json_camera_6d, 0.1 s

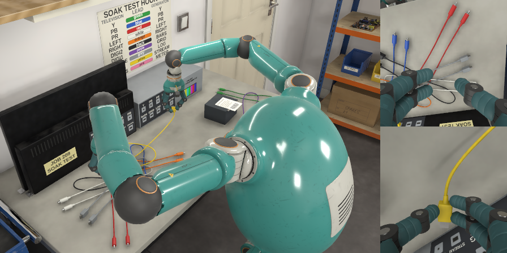R -69 -82 1589, -3 78 62, -96 14 -22, 12, tips 0 -14 144, 12 15 146, -12 16 146. L -233 125 1067, -7 75 65, -80 35 -49, 26, tips 0 22 146, 12 -21 147, -12 -21 147. Base. Camera 1785, 1 -82 -57
{"right": {"position": [-0.069, -0.082, 1.589], "rotation": [0.264, 0.607, -0.750, -0.964, 0.144, -0.223], "gripper": 0.012, "thumb": [0.000, -0.014, 0.144], "index": [0.012, 0.015, 0.146], "middle": [-0.012, 0.016, 0.146]}, "left": {"position": [-0.233, 0.125, 1.067], "rotation": [0.594, 0.559, -0.578, -0.801, 0.348, -0.487], "gripper": 0.026, "thumb": [0.000, 0.022, 0.146], "index": [0.012, -0.021, 0.147], "middle": [-0.012, -0.021, 0.147]}, "base": [0.000, 0.000, 0.000]}

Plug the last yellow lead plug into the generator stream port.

{"right": {"position": [-0.056, -0.096, 1.599], "rotation": [0.570, 0.526, -0.631, -0.820, 0.321, -0.474], "gripper": 0.000, "thumb": [0.000, -0.005, 0.141], "index": [0.012, 0.007, 0.143], "middle": [-0.012, 0.009, 0.144]}, "left": {"position": [-0.233, 0.125, 1.067], "rotation": [0.594, 0.560, -0.578, -0.801, 0.347, -0.487], "gripper": 0.026, "thumb": [0.000, 0.022, 0.146], "index": [0.012, -0.021, 0.147], "middle": [-0.012, -0.022, 0.147]}, "base": [0.000, 0.000, 0.000]}
